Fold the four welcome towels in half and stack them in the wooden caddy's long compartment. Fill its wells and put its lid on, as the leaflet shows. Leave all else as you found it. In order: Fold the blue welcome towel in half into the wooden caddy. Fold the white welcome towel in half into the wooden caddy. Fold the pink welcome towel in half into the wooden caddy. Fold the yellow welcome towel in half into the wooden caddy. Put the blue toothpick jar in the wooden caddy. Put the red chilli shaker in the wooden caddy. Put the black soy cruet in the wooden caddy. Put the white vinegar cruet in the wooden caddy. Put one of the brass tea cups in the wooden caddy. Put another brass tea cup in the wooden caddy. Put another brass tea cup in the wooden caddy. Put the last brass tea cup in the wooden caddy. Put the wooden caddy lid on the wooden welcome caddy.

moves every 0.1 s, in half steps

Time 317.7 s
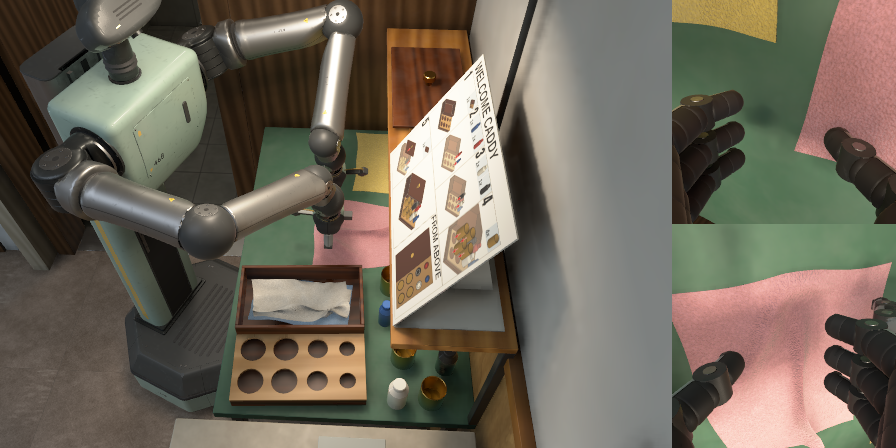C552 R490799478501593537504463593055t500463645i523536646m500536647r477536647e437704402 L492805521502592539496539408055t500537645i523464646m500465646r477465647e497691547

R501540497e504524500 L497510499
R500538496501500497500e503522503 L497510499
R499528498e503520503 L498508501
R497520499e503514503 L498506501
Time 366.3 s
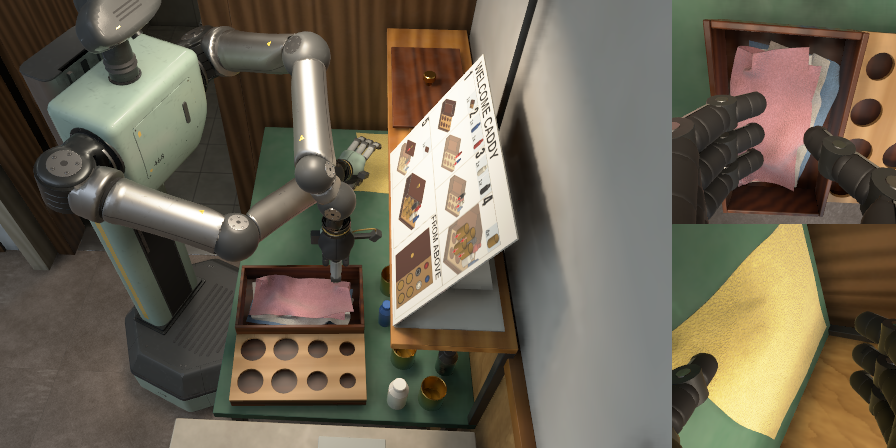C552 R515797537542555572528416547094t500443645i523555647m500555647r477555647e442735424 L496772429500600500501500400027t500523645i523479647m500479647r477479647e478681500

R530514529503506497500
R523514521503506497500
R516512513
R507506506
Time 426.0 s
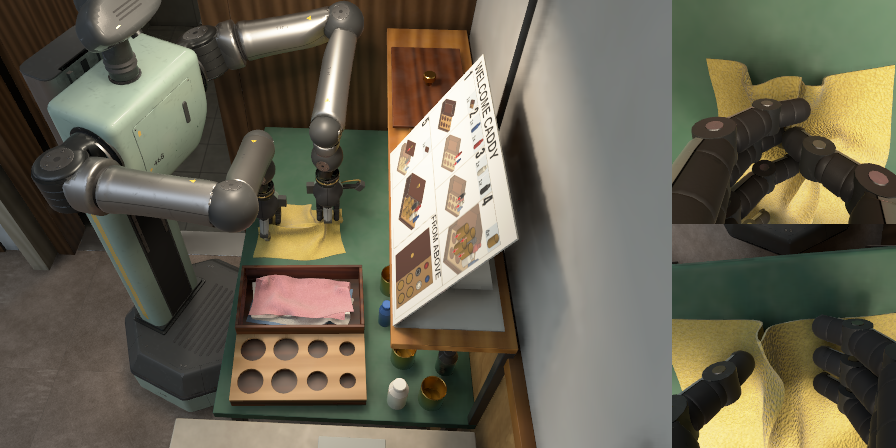C552 R448813489500600501503499600040t500470645i523528647m500528647r477528647e445710422 L490803494500600503502503400000t500508642i523507642m500493649r477506643e498697555

hold
R497502499
hold
R498502501
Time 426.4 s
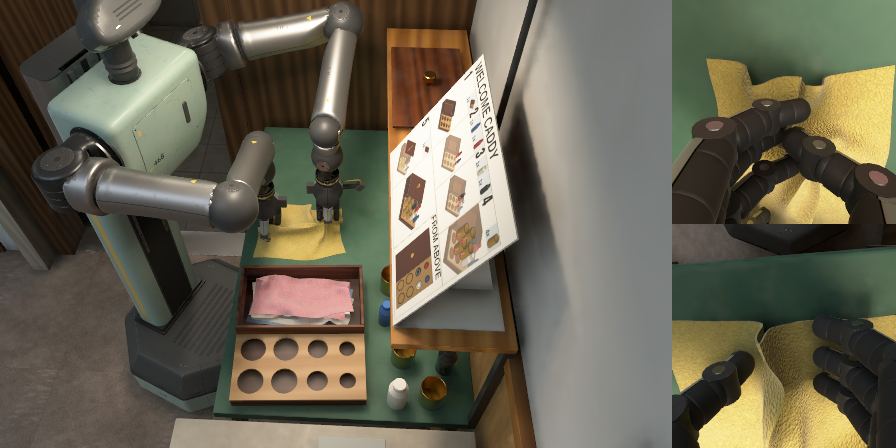C552 R448813489500600501503499600040t500470645i523528647m500528647r477528647e445710422 L490803494500600503502503400000t500508642i523507642m500493649r477506643e498697555

hold
R497502499
Rt500501501
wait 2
Rt500503500i500496500m500496500r500496500
Rt500506500i500493500m500492500r500493500
R498504501t500509500i500490500m500489500r500490500
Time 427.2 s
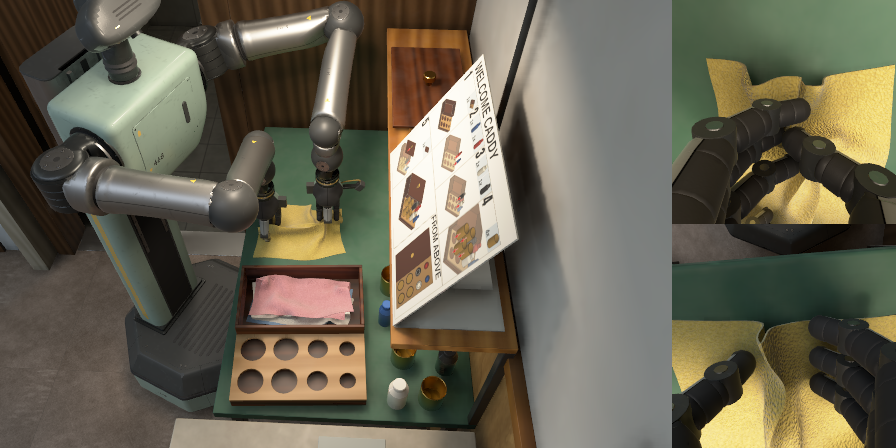C552 R448813489500600501503499600035t500471645i523524647m500524647r477524647e445710422 L490803494500600503502503400000t500508642i523507642m500493649r477506643e498697555

R498504501t500509500i500489500m500493500r500489500
R498504501504500500500t500509498i500497499m500496499r500497499
R499506503t500517495i500494498m500493498r500494498
Rt500523492i500492497m500490497r500492497
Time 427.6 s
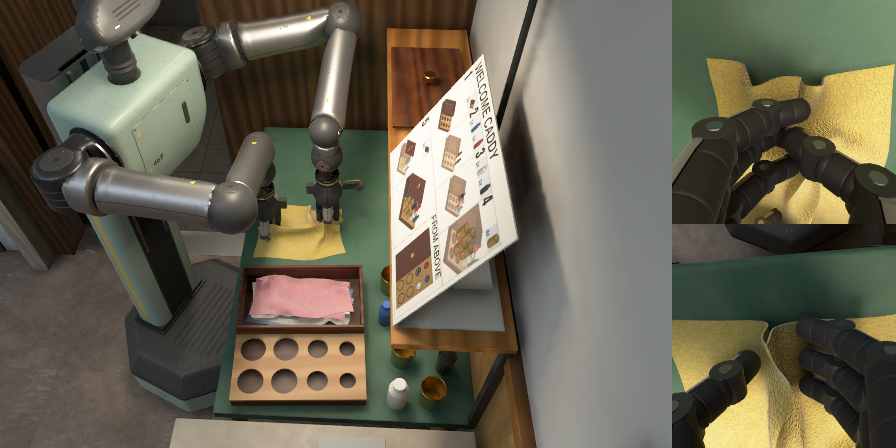C552 R448813488500600501503499600021t500478644i523516646m500517646r477516646e444710422 L490803494500600503502503400000t500508642i523507642m500493649r477506643e498697555

Rm500491497
R496502501504500499500i500494498m500493498r500494498
R497500497504500499500t500508498i500495499m500494499r500495499
Rm500494499
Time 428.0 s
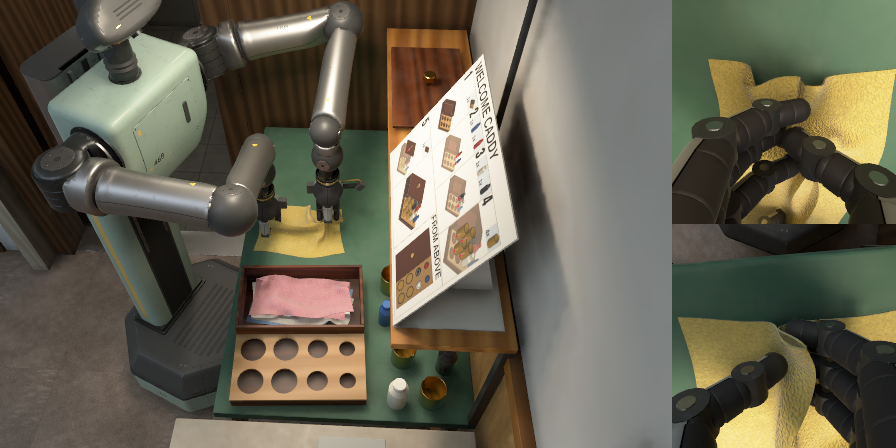C552 R448814489500600504503496600001t500493639i523510644m500512645r477509644e444711420 L490803494500600503502503400000t500508642i523507642m500493649r477506643e498697555

Rt500503500
Rt500502501r500499501
Rt500499501i500500501m500495499r500501501
Rt500497503i500501502m500497500r500502502
Rt500496503
Rt500495503i500501501r500502501
R497502499r500501501
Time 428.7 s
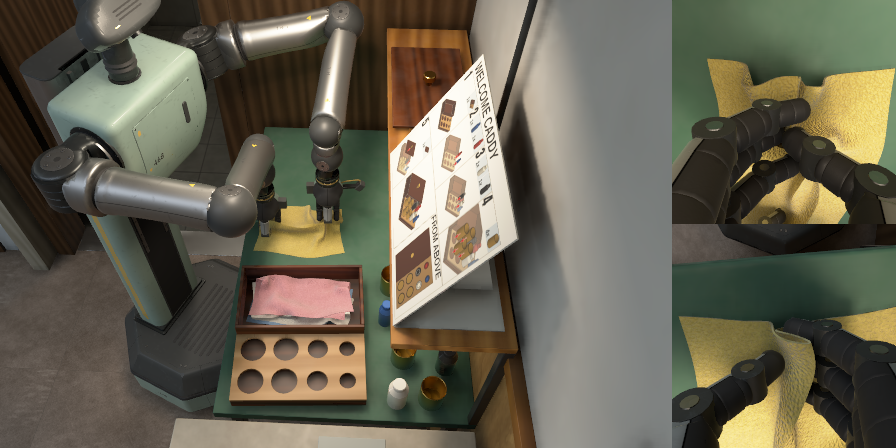C552 R448814489500600504503496600003t500490643i523509646m500512646r477509646e444711420 L490803494500600503502503400000t500508642i523507642m500493649r477506643e498697555

Rt500499501m500497500
Rt500504498i500497499m500494499r500497499
R497500497t500510495i500494498m500491497r500494497
Rt500513494i500493498m500490497r500492497
Ri500494498
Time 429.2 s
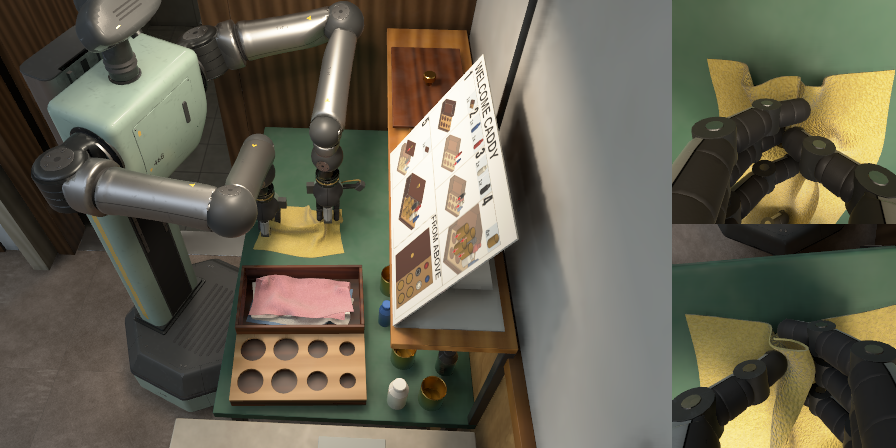C552 R448813489500600504503496600000t500493642i523504644m500511646r477504644e444711420 L490804494500600503502503400000t500508642i523507642m500493649r477506643e498697555

hold
Rt500510495i500497499m500489496
Rt500510495
hold
Rm500488496r500498499
hold
R497498499
R498494501498498501500 L497498499497498499500
